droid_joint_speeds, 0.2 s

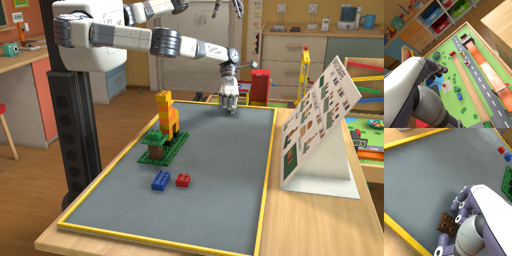R joints 85 -4 -108 54 -109 99 -43, 624 -35 7, 0 0 -100, 22 -98 0, 27, tips 16 18 106, 16 75 108, 6 44 74, -10 40 66, -21 39 60. L joints 100 62 -67 107 78 -92 42, 538 301 337, 0 0 -100, -100 0 0, 96, tips 15 12 123, 21 -106 124, 4 -106 125, -13 -107 122, -28 -104 102. Torso joints 616. Camera 807 -1339 517, -24 88 -40, 97 25 -1

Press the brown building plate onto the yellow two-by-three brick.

[-0.05, 0.01, 0.07, 0.02, -0.09, 0.03, 0.01, 0.72, 0.000, 0.000, 0.000, 0.000, 0.000, 0.000, 0.000, 0.000, 0.000, 0.000, 0.000, 0.000, 0.000, 0.000, 0.000, -0.01, 0.02, 0.00, 0.02, 0.00, 0.01, 0.01, 0.00, 0.000, 0.000, 0.000, 0.000, 0.000, 0.000, 0.000, 0.000, 0.000, 0.000, 0.000, 0.000, 0.000, 0.000, 0.000, 0.006]
